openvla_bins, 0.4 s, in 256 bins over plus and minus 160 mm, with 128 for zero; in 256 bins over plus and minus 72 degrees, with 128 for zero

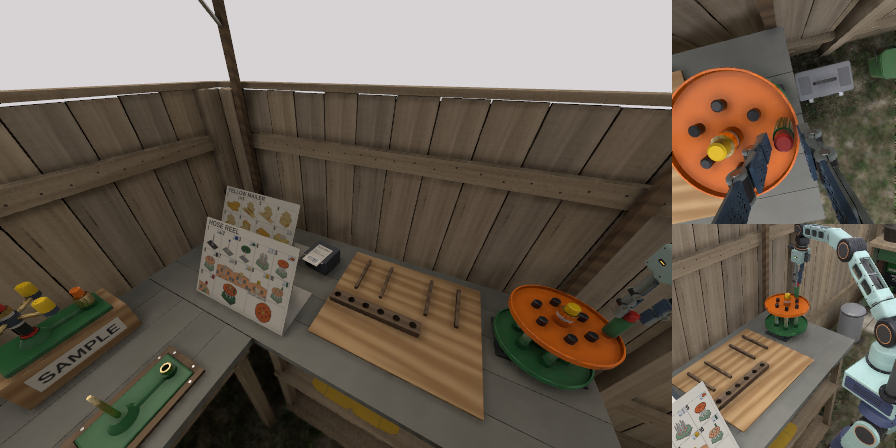R 709 209 530, 3 79 61, 91 23 -35, 37. Base. Camera 728, 0 -82 -57

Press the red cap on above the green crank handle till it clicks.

112 108 98 127 127 129 142 128 128 128
